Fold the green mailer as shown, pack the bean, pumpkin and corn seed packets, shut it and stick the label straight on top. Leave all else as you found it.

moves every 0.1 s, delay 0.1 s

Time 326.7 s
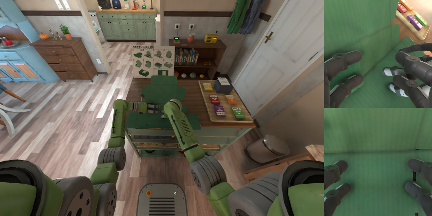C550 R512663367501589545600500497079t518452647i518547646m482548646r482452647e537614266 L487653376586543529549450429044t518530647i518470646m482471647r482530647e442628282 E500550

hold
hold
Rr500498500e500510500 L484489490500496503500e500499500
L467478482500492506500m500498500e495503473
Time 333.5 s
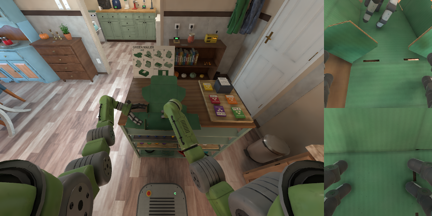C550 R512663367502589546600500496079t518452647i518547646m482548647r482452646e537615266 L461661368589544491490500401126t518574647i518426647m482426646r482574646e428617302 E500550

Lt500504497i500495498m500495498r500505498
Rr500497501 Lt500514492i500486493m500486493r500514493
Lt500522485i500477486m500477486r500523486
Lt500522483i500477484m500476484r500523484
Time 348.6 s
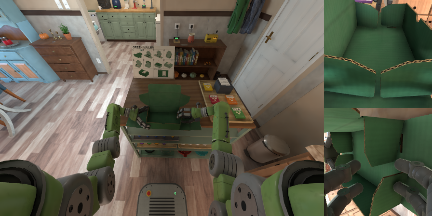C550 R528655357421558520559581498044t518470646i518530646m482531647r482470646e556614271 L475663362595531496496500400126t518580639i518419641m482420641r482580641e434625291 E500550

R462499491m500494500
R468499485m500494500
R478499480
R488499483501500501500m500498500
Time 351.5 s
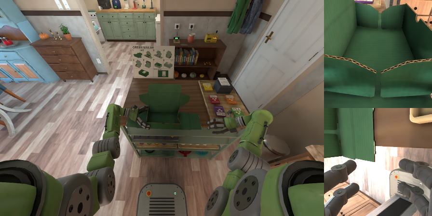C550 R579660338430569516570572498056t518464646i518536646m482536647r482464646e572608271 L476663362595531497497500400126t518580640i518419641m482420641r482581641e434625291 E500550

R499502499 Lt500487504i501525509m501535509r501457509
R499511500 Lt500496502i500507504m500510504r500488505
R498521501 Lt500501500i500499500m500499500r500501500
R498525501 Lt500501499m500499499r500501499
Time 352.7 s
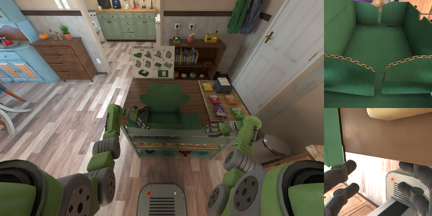C550 R578676339430570516570571498056t518464646i518536646m482536647r482464646e572616272 L476663361595531497497500400126t518584638i518417640m482418640r482583640e434625290 E500550

Lt500483506i500531508m500533508r500463509
Lt500491504i500517506m500520506r500475508
R499499499 L499499498t500498501i500506503m500509503r500486505
Lt500501500i500501501m500503502r500491504
Lt500503498i500499500m500500501r500495502
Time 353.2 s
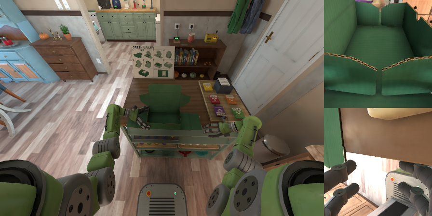C550 R578676339430570516570571498056t518464646i518536646m482536647r482464646e572616272 L475663361595531497497500400126t518582640i518420641m482420641r482583640e434625290 E500550

Lt500504498i500497499m500498499r500498501
R499500499 Lt500505497i500496498m500496498r500501500
R495504499 Lt500495503i500514506m500512505r500485506
R488511499 Lt500480508i500536510m500534509r500464510
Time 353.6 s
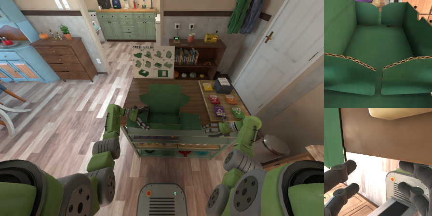C550 R577676339430570516570571498056t518464646i518536646m482536647r482464646e572616271 L475663361595531497497500400126t518586637i518415639m482416640r482584639e434625290 E500550

R482508499500501500500 Lt500466510i500556509m500555508r500444508
R478495500 Lt500470508m500553506r500441507
R480480500
R483471499t500495501
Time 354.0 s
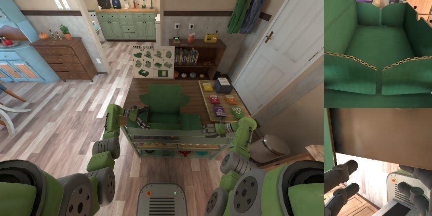C550 R572678339430570517570571497052t518468646i518536646m482536647r482464646e568617269 L475663361595531497496500400126t518581640i518422641m482421642r482582640e434625290 E500550

R484468500t500492502
R482467500500498499500t500491502 Lr500441507
R481469503504496498500t500493501 Lt500473507i500547507m500549507r500446508
R481473507510493498500e490500496 Lt500479507i500539508m500541508r500454509e501500499
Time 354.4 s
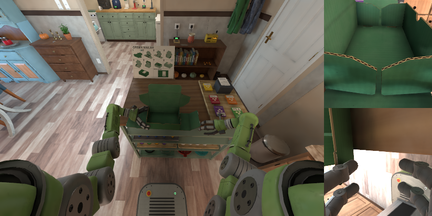C550 R566665340430570517570571497055t518465647i518536646m482536647r482464646e564612267 L475663361595531496496500400126t518581640i518422641m482421641r482581640e434625291 E500550

R483478512514492497500e492509497 Lt500485505i500528507m500531507r500464509e501499500
R484482516516493497500e494512499 Lt500491504i500518507m500521507r500474509e500498500
R487487523515499498500 Lt500489504i500522507m500525507r500468509
R489492530512506500500 Lt500475507i500544508m500546507r500448508
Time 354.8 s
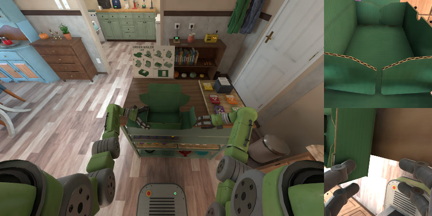C550 R559655344432569523573567516057t518463647i518536646m482536647r482464646e561613265 L475662361595531497497500400126t518582640i518421641m482420641r482582640e434624290 E500550

R493494531508513502500 Lt500471508i500550507m500553507r500442507
R496494528505517504500t500498500 Li500551507m500554506r500441507
R498494524504519505500
R499495523503520505500t500502500i500497500m500497500r500503500 Lr500440506
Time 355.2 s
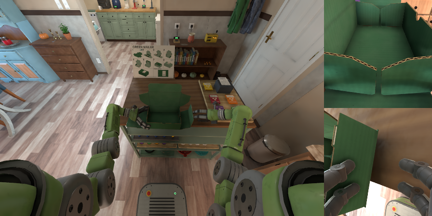C550 R556652357435564540574566513059t518461647i518536646m482536647r482465646e559617264 L475662361595531497497500400126t518580640i518422641m482421641r482581640e434624290 E500550

R493493521504519505500t500509498i500487498m500487498r500512498 Lr500441506
R483490518506518504500t500517497i500478495m500478495r500521495
R473489512506513502500t500501500i500503500m500503500r500495501 Lr500443507
R466489506505507501500i500511502r500486503 Lt500474507i500548507m500552506r500444507
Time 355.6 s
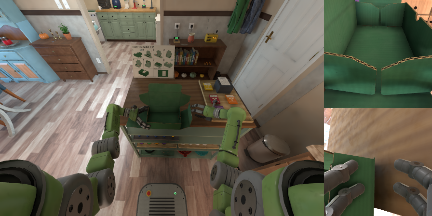C550 R553649367443558559571571499040t518470645i518525645m482526645r482476644e555620260 L475662361595531497497500400126t518580641i518422641m482421641r482581641e434624290 E500550

R462493502503503500500t500491502r500479504
R460498501r500484502 Lt500476507i500546508m500550507r500446508
R463501501i500502500r500488500
R467503500 Lt500477506i500544508m500548507r500447508
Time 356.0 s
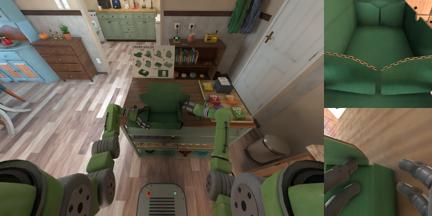C550 R539646369447555565570571497055t518464647i518535647m482535646r482463647e550621255 L475662361595531497497500400126t518580640i518422641m482421641r482581641e434624290 E500550

R477503499
Rr500498500
Rr500501500
R500502499r500503501 Lt500481506i500538508m500542508r500452509
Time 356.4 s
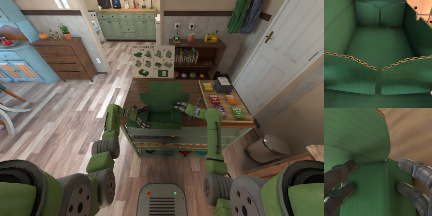C550 R529647369447554565570571498056t518464647i518536647m482536646r482456646e548621253 L475662361595531497497500400126t518580640i518422641m482421641r482581641e434624290 E500550

Rr500504501 Lt500489504i500526508m500530508r500464509
R498503499499500495500r500506501 Lt501497502i500514506m500518506r500476508
R496505500499500488500r500507500 Lt501504498i500502502m500506503r500488505
R494507501499500483500r500508500 Lt500506497i500499500m500502501r500492504
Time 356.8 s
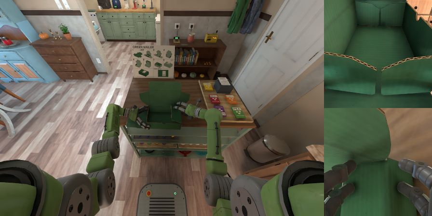C550 R528647369448555565571570497056t518464647i518536647m482536646r482457647e548621253 L475662361595531497497500400126t518581640i518421641m482420641r482582640e434624290 E500550

R494508501500499482500r500508500 Lt500495502i500515506m500518506r500474508
R494508500500500482500r500508500 Lt500477508i500541509m500540508r500457509
R495508500499500482500r500508499 Lt500468510i500555508m500554507r500444508
R495508499499500482500m500500501r500507499 Lt500470508i500553507m500553506r500443507
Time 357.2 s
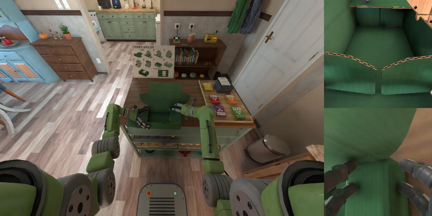C550 R526650370462567564586551498056t518464647i518536647m482536646r482462647e546621253 L475662361595531497497500400126t519581640i518421641m482420641r482582640e434624291 E500550

R495510499499500481500 Lm500553506
R496509499500500486500 Lr500443507
R498505499500500493500 Lt500472507i500550507m500550507r500446508
Rr500503500 Lt500476507i500544508m500545508r500452509
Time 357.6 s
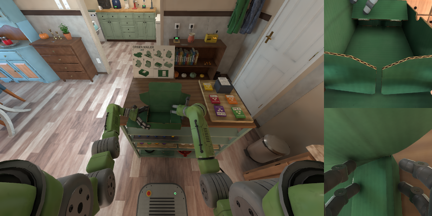C550 R525653370478574564595530498056t518464647i518536647m482537647r482466646e545620254 L476662361595531497497500400126t519581640i518422641m482421641r482581641e435624291 E500550

Rm500499499 Lt500482506i500534508m500535508r500461509
Rt500501500 Lt500489504i500523507m500524507r500472508
R501504498500500497500t500505499i500495500m500495499r500501500 Lt500497502i500511505m500512505r500484506
R501507497499500493500m500495500r500500501 Lt500485505i500529508m500530508r500466509
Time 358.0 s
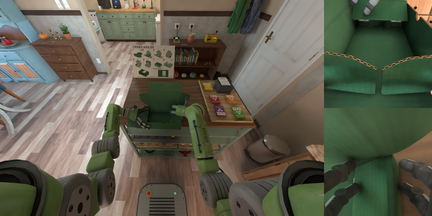C550 R525654370480574564596528497056t518464647i518536647m482536647r482466646e545620254 L475662361595531497497500400126t519582640i518421641m482421641r482582640e434624291 E500550

R501509497499500491500t500505500i500495500m500500501 Lt500471508i500550507m500550507r500445508
R501509497500500490500t500504500i500495500m500502500 Lt500470508i500552507m500553507r500443508
R501508496500500491500t500504501i500495500m500502500r500501500 Lt500470508i500552507m500553506r500442507
R501507496500500492500t500505500i500495500r500501500 Lt500472508i500549507m500550507r500445508
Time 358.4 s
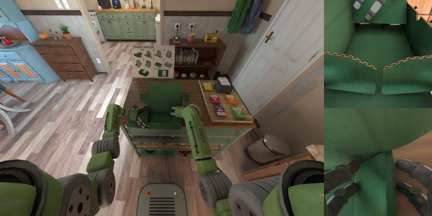C550 R525656369488576563598518497044t518470646i518531647m482535647r482464647e544621254 L476662361595531497497500400126t519581640i518422641m482421642r482582640e435624291 E500550

R502507496500500492500t500505500i500495500 Lt500476507i500544508m500545507r500450509
R502507496500500492500t500505500i500501500r500501500 Lt500480506i500537508m500538508r500458509
R502507496499500493500t500505500i500501500r500501500 Lt500477507i500542508m500543508r500452509
R502506496499500494500t500505500 Lt500472507i500550507m500550506r500444507
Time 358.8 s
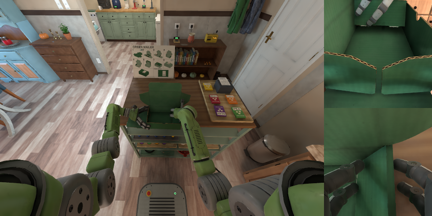C550 R525659368497577564600507497035t518476647i518527647m482535647r482463647e543621253 L476662361595531497497500400126t519581640i518421641m482421641r482582640e435624291 E500550

R503505497500500494500t500505500r500501500 Lt500470508i500551507m500552506r500442507
R503505496500500495500t500507498i500489497m500489498r500512498 Li500552507
R503505496500500497500t500520491i500469488m500468490r500533490 Lt500478507i500540508m500541508r500454509
R504504497t500531482i500455475m500453478r500548478 Lt500486505i500528508m500529507r500466509
